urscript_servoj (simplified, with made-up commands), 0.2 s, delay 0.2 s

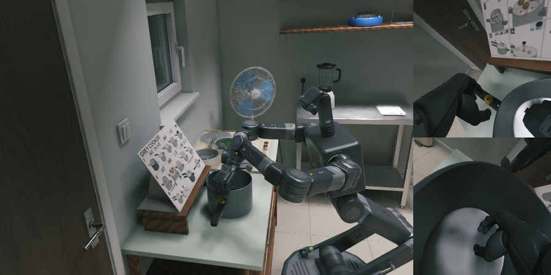R joints 107 10 -96 80 91 -57 10, 545 85 21, -7 -12 -99, 49 86 -14, 32, tips 15 23 124, 24 69 125, 6 71 126, -10 41 66, -21 39 60. L joints 118 38 -89 99 67 -105 95, 570 211 157, 0 0 -100, -76 -65 0, 25, tips 14 -19 124, 15 -74 126, 7 -44 74, -10 -40 66, -22 -39 59. Torso joints 156. Base. Camera 604 1409 911, 1 -93 -38, -100 2 -7
right: servoj([1.8681, 0.1804, -1.6828, 1.3879, 1.5934, -0.9975, 0.1760])
right: rq_move(171)
right: set_thumb([0.015, 0.023, 0.124])
right: set_index([0.024, 0.069, 0.125])
right: set_middle([0.006, 0.071, 0.126])
right: set_ring([-0.010, 0.041, 0.066])
right: set_little([-0.021, 0.039, 0.060])
left: servoj([2.0617, 0.6632, -1.5479, 1.7316, 1.1736, -1.8379, 1.6579])
left: rq_move(188)
left: set_thumb([0.014, -0.019, 0.124])
left: set_index([0.015, -0.074, 0.126])
left: set_middle([0.007, -0.044, 0.074])
left: set_ring([-0.010, -0.040, 0.066])
left: set_little([-0.022, -0.039, 0.059])
set_torso([0.156])
set_base([0.000, 0.000, 0.0000])

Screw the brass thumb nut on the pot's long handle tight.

right: servoj([1.8499, 0.1679, -1.7081, 1.3706, 1.5913, -1.0133, 0.1720])
right: rq_move(140)
right: set_index([0.026, 0.087, 0.127])
right: set_middle([0.006, 0.075, 0.128])
left: servoj([2.0612, 0.6618, -1.5484, 1.7230, 1.1708, -1.8341, 1.6516])
left: rq_move(191)
left: set_thumb([0.015, -0.019, 0.124])
left: set_index([0.015, -0.072, 0.126])
left: set_little([-0.021, -0.039, 0.059])
set_torso([0.154])
set_base([0.000, 0.000, 0.0001])
